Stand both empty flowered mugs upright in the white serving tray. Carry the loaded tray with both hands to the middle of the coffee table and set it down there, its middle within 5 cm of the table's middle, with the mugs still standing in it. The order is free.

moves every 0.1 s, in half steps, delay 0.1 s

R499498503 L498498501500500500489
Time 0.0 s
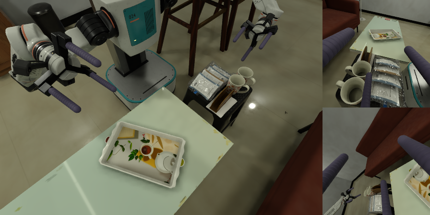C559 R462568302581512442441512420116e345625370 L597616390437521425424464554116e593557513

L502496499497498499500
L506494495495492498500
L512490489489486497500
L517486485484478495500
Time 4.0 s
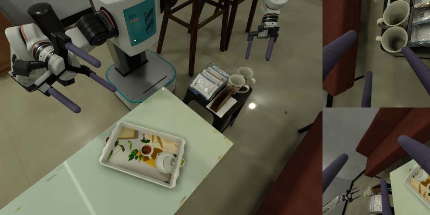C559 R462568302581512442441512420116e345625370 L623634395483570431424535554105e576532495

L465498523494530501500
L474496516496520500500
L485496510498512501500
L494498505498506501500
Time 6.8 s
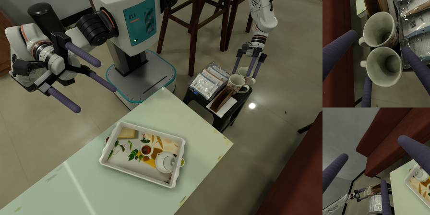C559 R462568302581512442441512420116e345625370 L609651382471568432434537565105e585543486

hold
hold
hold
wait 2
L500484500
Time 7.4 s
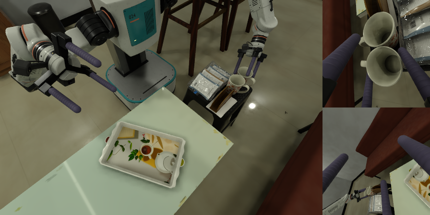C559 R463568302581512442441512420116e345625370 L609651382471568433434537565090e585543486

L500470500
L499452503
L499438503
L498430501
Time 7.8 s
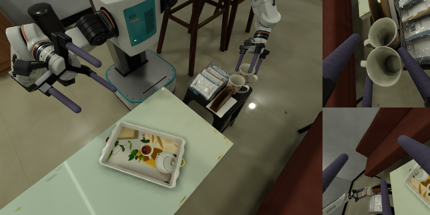C559 R463568302581512442441512420116e345625370 L610644382471568432434537565090e583540487

L498432501
L501434502e471470501
L501436502
L500448500
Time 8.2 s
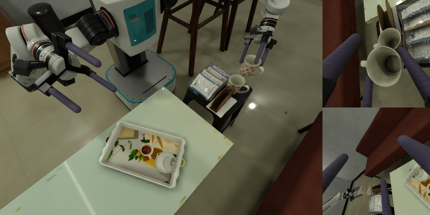C559 R463568302581512442441512420116e345625370 L610629382471568432434537565090e577533489

L500464500
L501480502
hold
hold
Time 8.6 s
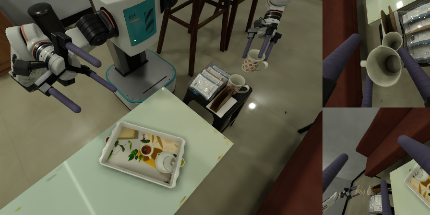C559 R463568302581512442441512420116e345625370 L610623382471568433434537565090e573529490

L498498501
hold
Le495496487
Le488490477
Le486490473
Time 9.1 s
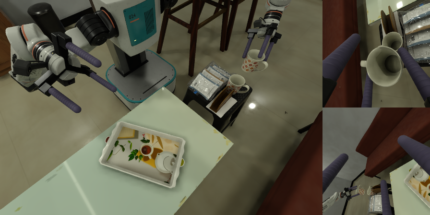C559 R463568302581512442441512420116e345625370 L610623382471568433434537565090e572528487

R496502502500500500460 L496498500
R493516504503500501460 L485498492500498500500
R485534506505498504460 L468496481500494500500
R472560508511498508460 L442494467499492498500
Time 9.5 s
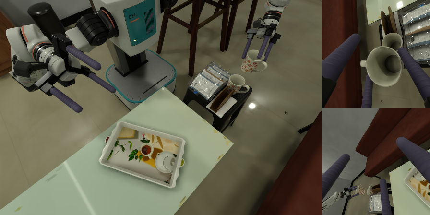C559 R462569303581513443441513420097e344626371 L608623381471568432433536565090e570527486

R463582508515498512470 L423494456499492498500
R460596510518498513500 L413496450500490500500
R460602510521496514500 L410494448501488502500
R458602510520496517500 L407494447500488500500
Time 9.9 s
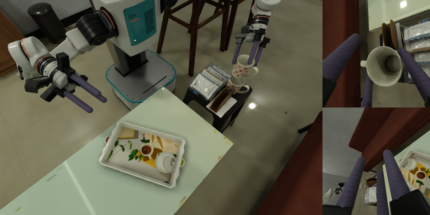C559 R455587304580525446441516421046e342634382 L592623371476568430429537560090e563522483

R456600511520496517500 L407496447500490500500e462484470
R456600511521498514500 L408498449500490500500e465488467
R458602510521498514500 L407500447498488501500e472492467
R458602510520496517500 L407502447498488501500
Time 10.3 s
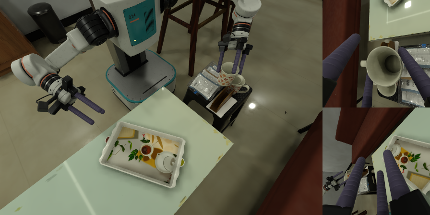C559 R444613306578543454441523423046e340639398 L569622358483568429424537553090e553518475

R456600511520496517500 L408506449500490500500
R456600511520498517500 L410508448500492500500
R456600511520498517500 L410510448498492501500
R457600513520496517500 L410512448498492501500
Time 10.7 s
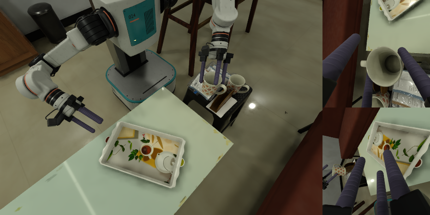C559 R436634308573556462440527425046e338638405 L551624347488568428420536547090e550518468

R457598513519496515500 L410514448498494501500
R458594510519498515500 L410518448498496501500
R463584510518498513500 L410520448498496501500
R471562508512498510500 L410520448
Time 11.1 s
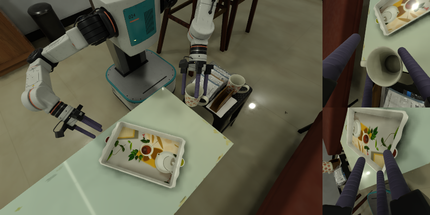C559 R426656310567569473439532428046e336634410 L530629335492568427417536543090e556526457

R480538506508500507500 L408524449498502501500
R491516505 L408524449498504501500
L410524448498506501500
L408524449498508501500
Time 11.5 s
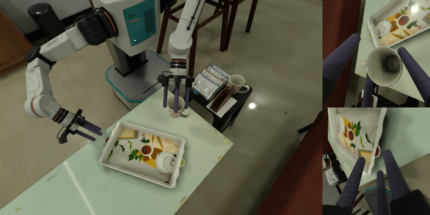C559 R422666311564574479438534430046e335632411 L510635323492568427417536543090e550534441

L407526447498510501500
L407526447498514501500
L407524447498516501500e452548442
L408524449498518501500e474566441
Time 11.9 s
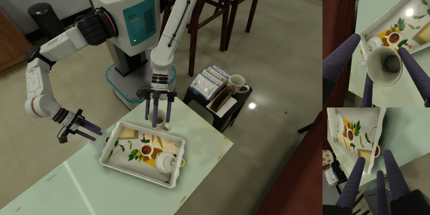C559 R422666312564574479437534430046e335632411 L489642311486568428421536549090e539542427

L409524450498520501500e495586442
L414520452498522501500e505600445
R500498500 L421518456498522501500e498596454
Re497492495 L440514466498522501500
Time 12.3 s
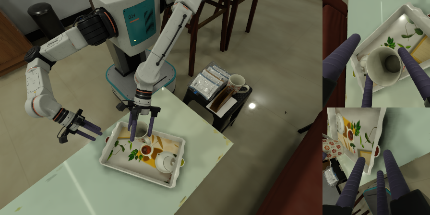C559 R422666312564574479437534430046e335632411 L468648300476568431428535560090e535559415

L459508478498522501500
L481500490497516499500
hold
hold
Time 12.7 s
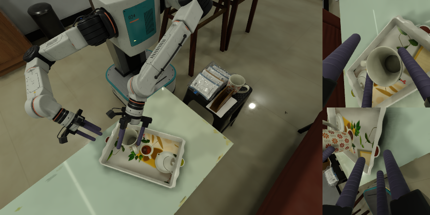C559 R422666311564574479437534430046e334631410 L458651295466568435438536570090e535571410

L503496501498500501500
hold
hold
hold
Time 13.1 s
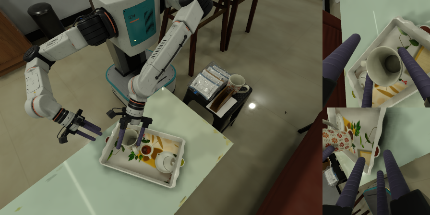C559 R422666311564574479437534430046e334631410 L458650295465568435438536570090e535571410

hold
R501496502
R502494504
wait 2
R498498501
hold
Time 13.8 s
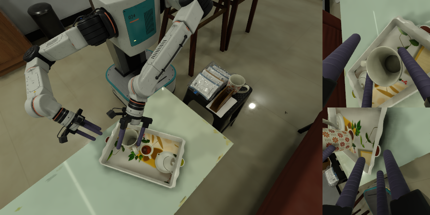C559 R422666312564574479437534430046e334631410 L459650295466568435438536570090e535571410

L499504503
L499518503e505528493
L500532500e511546490
L500540500e510554488
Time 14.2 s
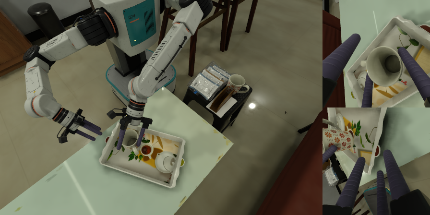C559 R422666312564574479437534430046e334631411 L458654295466568435438536570090e537576409

L498536501e506548490
L498528501e499530494
L499516503500500500515e494510497
Le494504497
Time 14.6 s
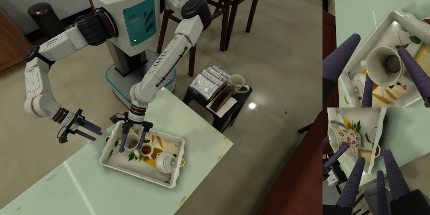C559 R422666312564574479437534430046e334631411 L458662294465568435438536570090e537583407

hold
L501500502
hold
hold
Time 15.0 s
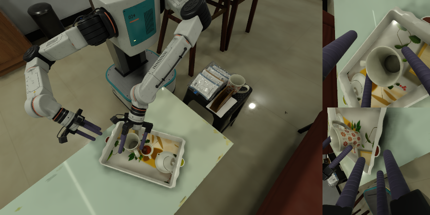C559 R422666312564574479437534430046e334631411 L458662294466568435438536570105e537583407

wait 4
L502496504
hold
hold
hold
L504486512
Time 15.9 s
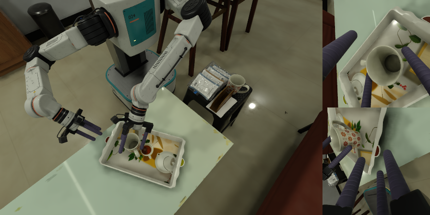C559 R422666312564574479437534430046e334631411 L458662294466568435438536570105e538582408

L510472524
L522452538
L534442552500498500500
L555450559500496500500
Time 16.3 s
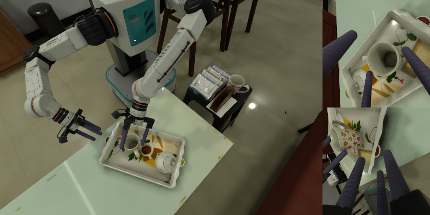C559 R422666312564574479438534430046e334631411 L462655301466568435438536570105e545573413

L573468559500494500500
L585480560500492500500
L589486558502490499500
L592490556502490499500
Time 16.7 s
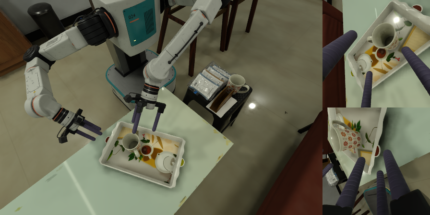C559 R422666312564574479438534430046e334631411 L479648313470567432434536566105e561565424

L592492556502490499500
L593492558500490500500
L593490558500490500500
L592490556502490499500
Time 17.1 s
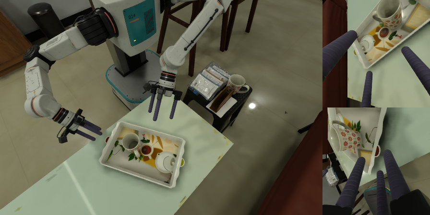C559 R422666312564574479438534430046e334631411 L496646324474567431430536561105e573563435

L590490557502488499500
L592490556502488499500
L595492557500490500500
L593492558500490500500
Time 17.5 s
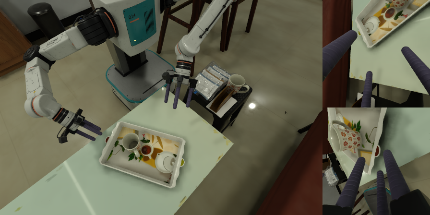C559 R422666312564574479438534430046e334631411 L519643338481567429425537555105e587560457

L593490558502490499500
L590488557502490499500
L590490557500490500500
L592490556500488500500
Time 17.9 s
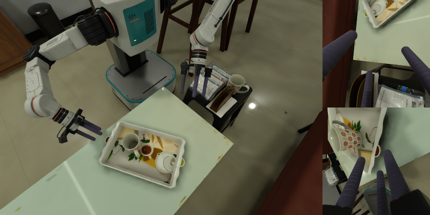C559 R422666312564574479438534430046e334631411 L537642349486567428421536550105e592559472

L592490556502488499500
L592490556502490499500
L592490556502490499500
L592490556502490499500
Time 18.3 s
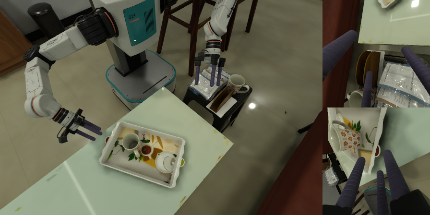C559 R422666312564574479438534430046e334631411 L560640362492567427417536542105e595559497

L592490556500488500500
L592490556500488500500
L592490556502490499500
L588490553501490497500
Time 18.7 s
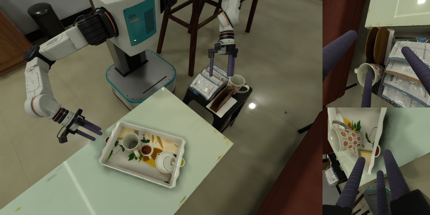C559 R422666312564574479438534430046e334631411 L578638373497567426414536536105e595561511

L579490549501490497500
L561492538502492499500
L540494524
L522498511
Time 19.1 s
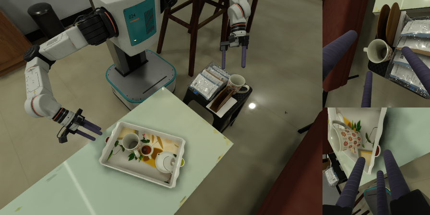C559 R422666312564574479438534430046e334631410 L594636383503567426412537530105e593567525

L506498503500498500500
hold
L499498503
L500500500
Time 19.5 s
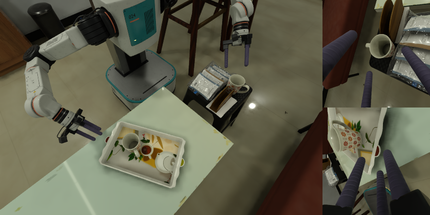C559 R422666312564574479437534430046e334631410 L597636385504567426412537529105e593569527

L499508489
L501520477
L503532462
L503542453
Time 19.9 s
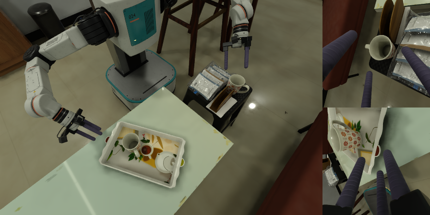C559 R422666312564574479437534430046e334631410 L597638382503568426412537530105e594567523

L502542452
L502536456
L500530466
L501522475
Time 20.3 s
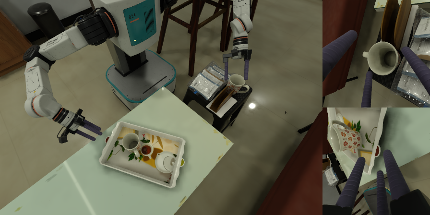C559 R422666312564574479437534430046e334631410 L598648371503568427412536530105e597565508

L501510488
hold
hold
L500498500500500500476
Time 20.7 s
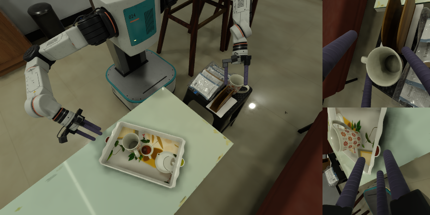C559 R422666312564574479437534430046e334631411 L598651368504568426412537529105e598566504

hold
hold
hold
hold
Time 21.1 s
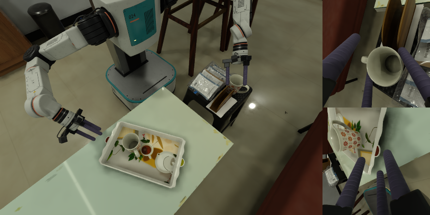C559 R422666312564574479437534430046e334631411 L598651368504568427412537530090e598566503

hold
L499484503
L499468503
L501448502
L501436502
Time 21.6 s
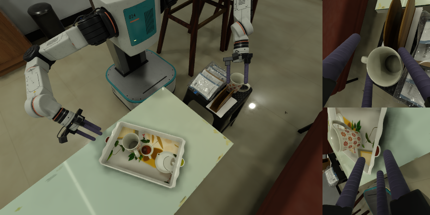C559 R422666312564574479437534430046e334631411 L598647368504568427412537530090e597565505

L498430501
L498430501
L501432502
L500434500
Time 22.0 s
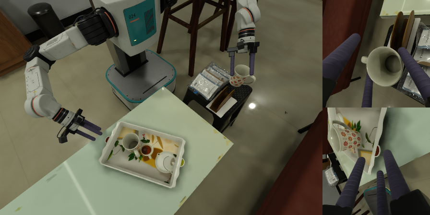C559 R422666312564574479437534430046e334631411 L598632368504568427412537529090e595561508

L500448500
L498462501
L499480503
L501492502
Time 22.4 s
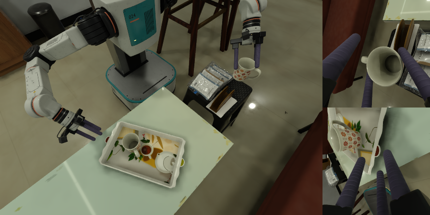C559 R422666312564574479437534430046e334631411 L598622368503568427412537530090e594559511

hold
hold
hold
L497496499
L485496492499502498500
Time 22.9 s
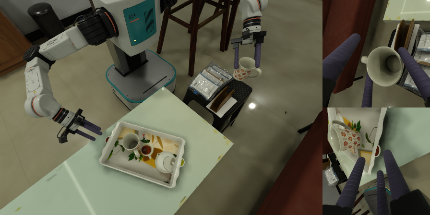C559 R422666312564574479437534430046e334631410 L598622368503568426412537530090e594559511

L470496482
L448496466500504500500
L429496451500508500500e490468438
L419496443500508500500
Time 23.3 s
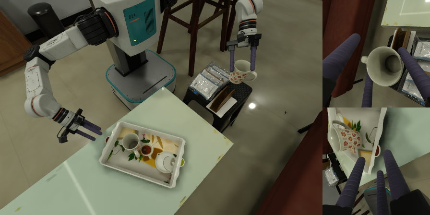C559 R422666312564574479437534430046e334631411 L587622360501568426413537533090e592553502

L415496440500508500500
L412498440500508500500
L412498440498508501500
L415504440498508501500
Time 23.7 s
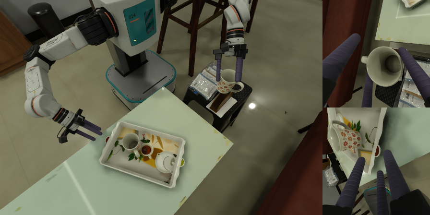C559 R422666312564574479437534430046e334631410 L570622348497568427415537537090e589548488

L415508440498510501500e471484418
L415512440498510501500
L416518442500508500500
L418522441500508500500
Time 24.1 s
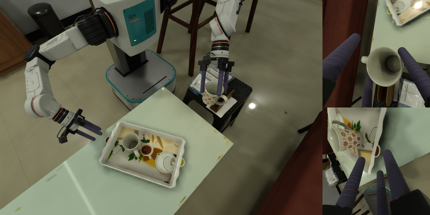C559 R422666312564574479437534430046e334631411 L551625334492568427418536543090e583544470

L418524441498508501500
L418526441498508501500
L419528443500508500500
L421532444499508498500
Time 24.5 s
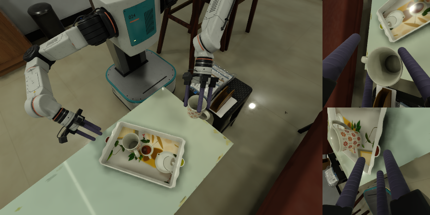C559 R422666312564574479437534430046e334631411 L532631320487568428420536548090e575546452

L421532444497508499500e453526423
L421534444498508501500e452532426
L421534444498508501500e451540428
L420534442498508501500e451546431
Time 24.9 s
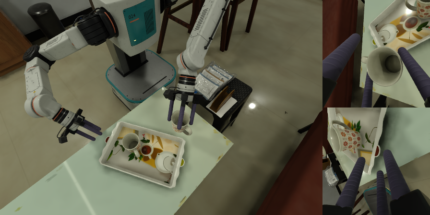C559 R422666312564574479437534430046e334631411 L511641306482568429424536554090e562555431

L421532444500508500500e448550435
L427530446499508498500e449552441
L433526449497508499500e453552448
L451518462498506501500
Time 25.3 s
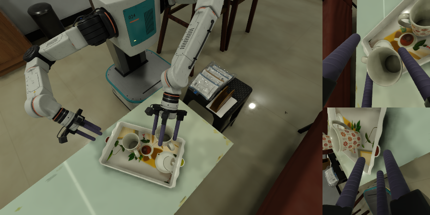C559 R422666312564574479437534430046e334631411 L496648295478568430427536559090e553563420

L470512477
L488502490
hold
L503494501
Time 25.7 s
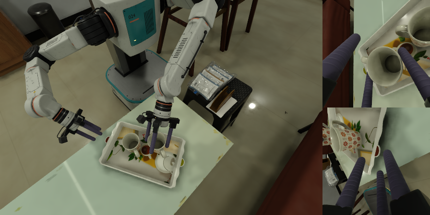C559 R422666312564574479437534430046e334630411 L489651290476568431428536560090e547569415

hold
L501500502
L501510502
L501522502
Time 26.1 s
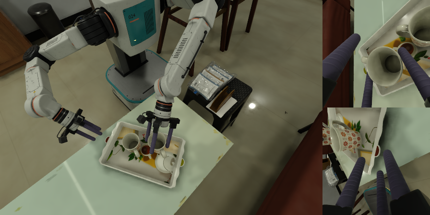C559 R422666312564574479437534430046e334630411 L490652290476568431428536560090e547570414

L501534502
L502540504498500501500
L501532502
L501520502500500500515
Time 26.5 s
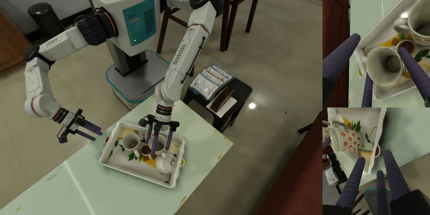C559 R422666311564574479437534430046e334630411 L490660290476567430428536560090e547574413

L500508504
L500500504
hold
hold
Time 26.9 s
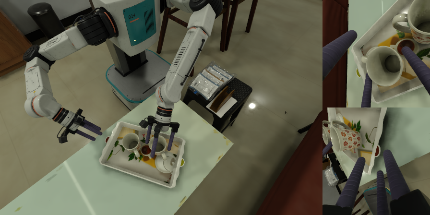C559 R422666312564574479437534430046e334630411 L490662290476568430428536560106e546575412

hold
L503488510
L507474521
L513456538e517452525
L520450551500500500460
